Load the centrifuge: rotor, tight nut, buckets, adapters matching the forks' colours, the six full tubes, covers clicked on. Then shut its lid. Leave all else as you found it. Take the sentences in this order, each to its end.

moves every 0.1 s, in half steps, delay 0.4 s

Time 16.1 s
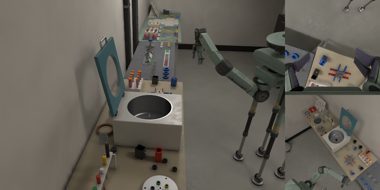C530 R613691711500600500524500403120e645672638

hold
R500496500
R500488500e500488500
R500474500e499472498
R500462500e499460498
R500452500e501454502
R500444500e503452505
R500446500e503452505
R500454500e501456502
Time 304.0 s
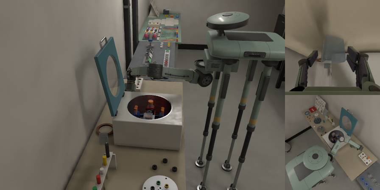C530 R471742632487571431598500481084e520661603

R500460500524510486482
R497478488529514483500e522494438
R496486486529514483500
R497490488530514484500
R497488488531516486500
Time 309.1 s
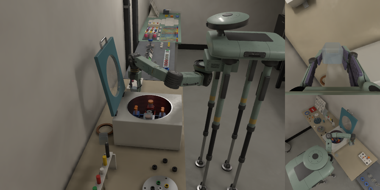C530 R489708629499600500588501453052e548655561

R535442414502482499500
R537456406499482498500
R541470404499482498500
R541478401499482498500
R544484397499482498500
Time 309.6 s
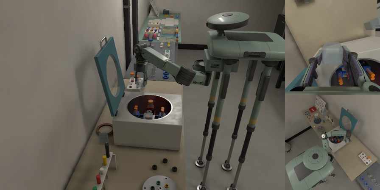C530 R499687612499600501595501468052e565647553

R541490404499484498500
R532504421498486501500
R524518442498490501500
R512520470499494498500
R504512491
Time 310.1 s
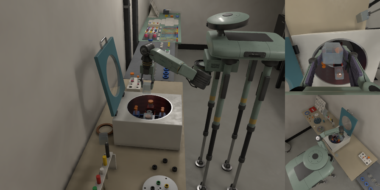C530 R509681586500600500599500483052e585649545

R499506498
hold
hold
hold
hold
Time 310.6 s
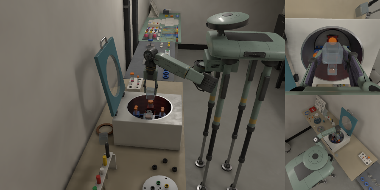C530 R512685578500600500599500488052e590652542

R502514511e504498500
R504528519
R504538523
R502540520
R501536513
R501528506
R500514500
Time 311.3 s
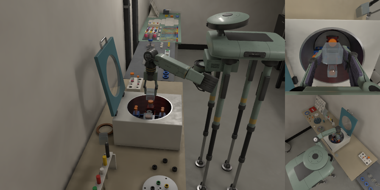C530 R513689581500600500599500488052e590652542

hold
R500500500
hold
R500504500
R500520500
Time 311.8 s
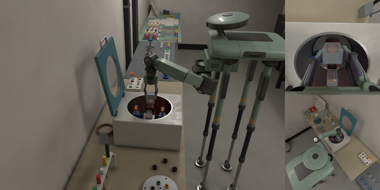C530 R513696583500600500599500488052e590655541

R500536500
R500542500
R500538500
R500534500
R500526500501500502500
R500516500
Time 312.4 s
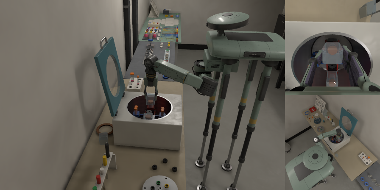C530 R513701583500600500599500488052e590658540

hold
hold
hold
R500510500
R500518500
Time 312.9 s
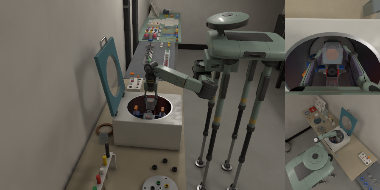C530 R513708583500600500599501488052e591661539

R500524500
R500530500
R500530500
hold
hold
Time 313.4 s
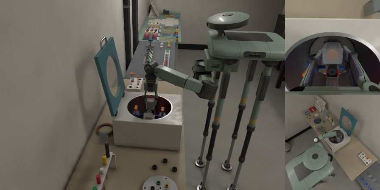C530 R513708583499600500599501488052e591661539

R500518500
R500508500
R500498500
R500490500
R500490500
hold
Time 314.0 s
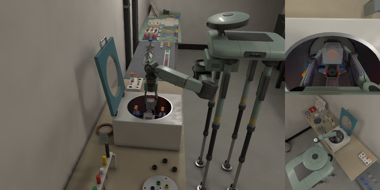C530 R513708583499600500599501488052e591661539

hold
hold
hold
hold
hold
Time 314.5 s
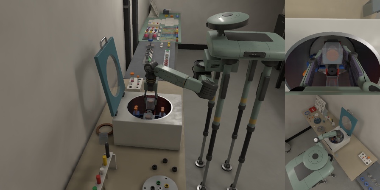C530 R513707583500600500599500488052e591661539

R500502500
R500508500
hold
hold
hold
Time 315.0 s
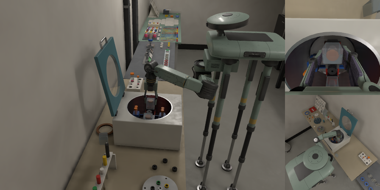C530 R513707583500600500599500488052e591661539

hold
hold
R500500500500500500515
hold
hold
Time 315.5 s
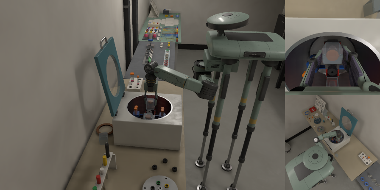C530 R513708583499600500599501488052e591661539

hold
hold
hold
hold
hold
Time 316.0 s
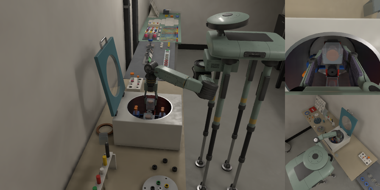C530 R513708583499600500599501488052e591661539

hold
hold
hold
hold
R500480500
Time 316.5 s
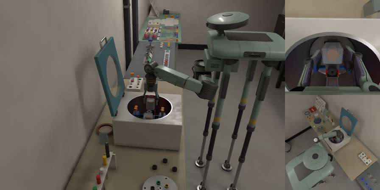C530 R513708583499600500599501488067e591661539

R500460500
R501438502
R501426502
R500432500499500498500
R500448500
R500472500
R500490500
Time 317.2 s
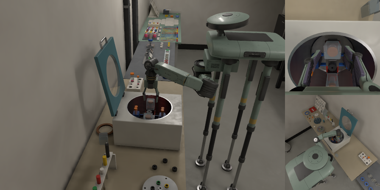C530 R513698583499600500599501488067e591656541

hold
hold
hold
B500503503
B502508510
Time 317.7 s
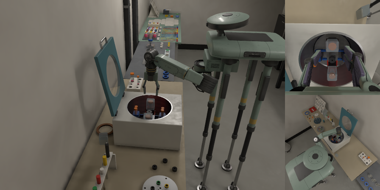C530 R513689583500600500599500488067e590652542

B504515517
B505521524
B506527530
B507532536
B508536541
B508539545
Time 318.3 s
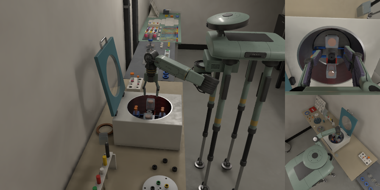C530 R513689574500600500600500491067e591652534

B509541547
B509542548
B509544550
B509544551
B509543549
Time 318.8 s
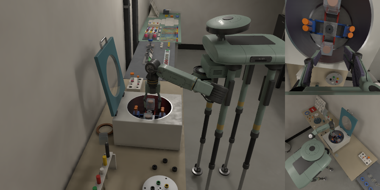C530 R515689536500600500600500506067e599653506

B509540546
B508538543
B507533538
B506529533
B505523527
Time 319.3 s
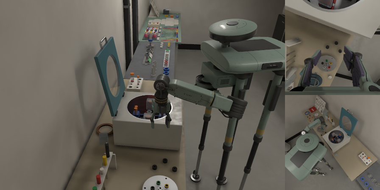C530 R525689489500600500597500523067e613653475

B505518521
B503511513
B502505506
hold
hold
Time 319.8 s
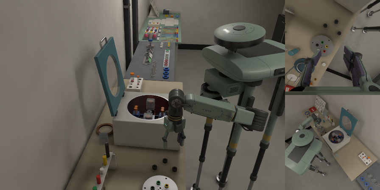C530 R538689458500600500594500535067e625653456

hold
hold
R481502511503502501500
R457504526507504500500
R432508538510504501500
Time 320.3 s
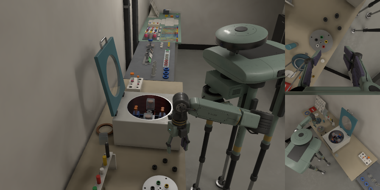C530 R539689454500600500593500537067e626652455

R418510546511506503500
R410510551514506503500
R408510552514506503500
R406508553514506503500
R406508553514508503500
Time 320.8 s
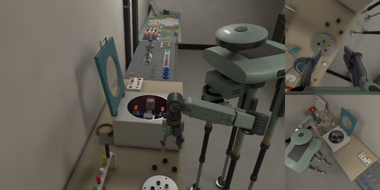C530 R529690460500600505594499534067e614653452

R406510553514506503500
R406510553514506503500
R408510552513506506500
R406510553513506506500
R405512552513506506500
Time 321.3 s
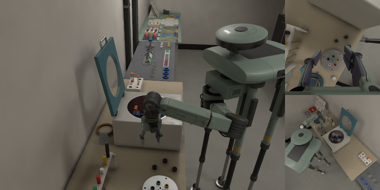C530 R504693474499598518596496528067e589655450

R406516553515506505500
R408520552515506505500
R408522552513506506500
R410526549511506507500
R407526551513506506500
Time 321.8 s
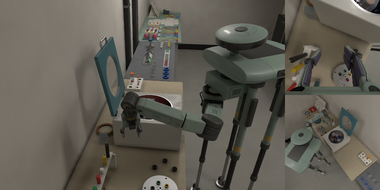C530 R480695489497595530597496522067e566660455

R407528551513506506500
R411528553513506506500
R418530558511504507500
R427534565510504506500
R455550566
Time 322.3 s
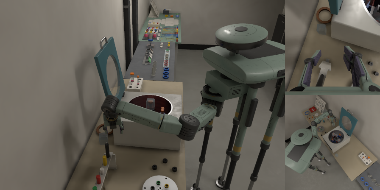C530 R456702503496591542599497516067e543668466

R486564559502500503500
R503568536e510530485
R504562514
R501542502
R500520500
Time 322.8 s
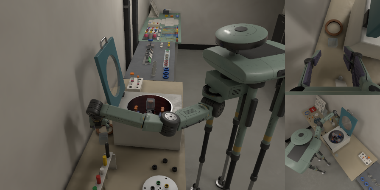C530 R439712519495587549599499512067e531676477

R502506499
hold
hold
hold
R499520510
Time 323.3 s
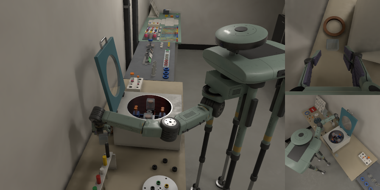C530 R440723522494587550599500512067e532680475

R497542523
R495556531
R496558533
R497550530
R498544524
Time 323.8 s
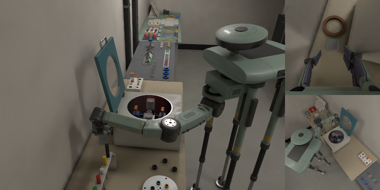C530 R440727524494587550599500512067e532682476

R499528514
R499510505
hold
R500498500500500500473
hold
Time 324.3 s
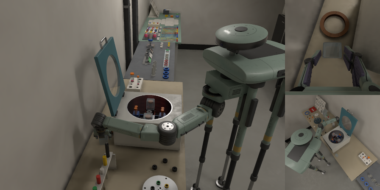C530 R439740531494587550599500512067e530688478

R500500500
hold
hold
hold
hold
hold
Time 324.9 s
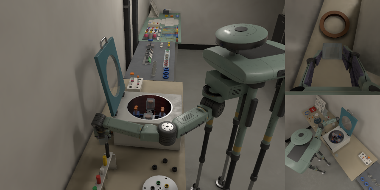C530 R439739531494587550599500512052e530688478

hold
hold
R501476497
R498450489
R495424468
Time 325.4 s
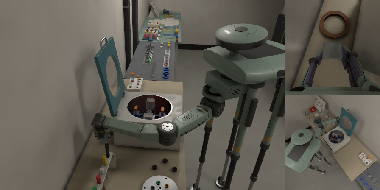C530 R439739531494587550599500512052e530688478

R495418445
R503420426500496500500
R517428420499490498500
R541430429495482496500
R565432445492476495500
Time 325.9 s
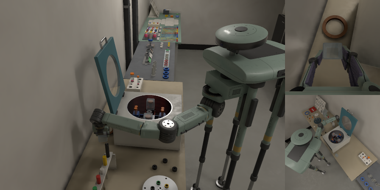C530 R438726525494587550599500512052e530681477

R583434460492470495500
R591436469493466497500
R590440475495466496500
R590438479495466496500e599440462
R586434496495464496500
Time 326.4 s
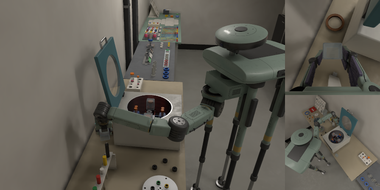C530 R450708509487589544595499530052e545670464

R578432518496462498500
R561440552497462499500e549460496
R545450580499462498500e515480502
R539466598500462500500e489498504
R537478601499462503500e479498508
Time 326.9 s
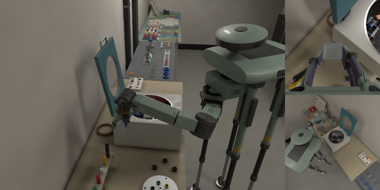C530 R473691506476591533581500559052e570654455

R538484603500460504500e470494513
R537486601502460503500e463488520
R537488601505460504500e447496524
R538490599504462507500e429504533
R538490599504462507500e414506544
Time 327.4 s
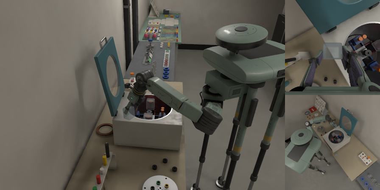C530 R484682530464591521555502584052e569651457

R537494597507462508500e419492555
R528508579506470506500e439486550
R522522557504478507500e449500540
R511522531502488503500e464514521
R503514510
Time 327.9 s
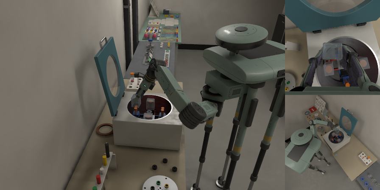C530 R494680556453588510522501597052e551650467

R500506500
hold
hold
hold
hold
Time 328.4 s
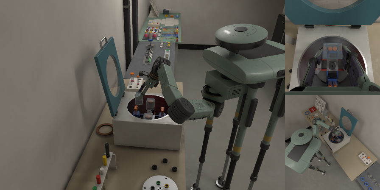C530 R497684563450586506512500599052e544651473

R489514502
R480528502
R474538504
R477540504
R486538504
R496528500
R500514500502500499500
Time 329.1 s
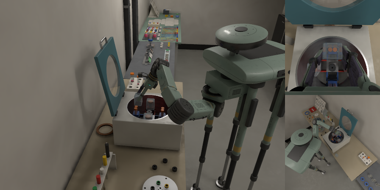C530 R495687564450587506512500599052e542652473

hold
R502500499
hold
R500504500
R500520500
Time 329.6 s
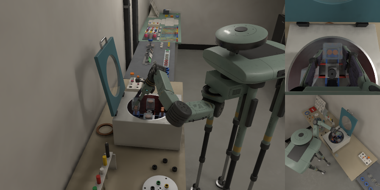C530 R492695564451587507512499599052e541655473

R500538500
R500542500
R500538500
R501534502
R500528500
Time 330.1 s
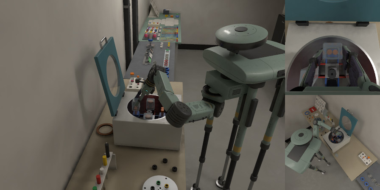C530 R492697564451587507512500599052e541657472

R500516500
hold
hold
R500500500500500500515
hold
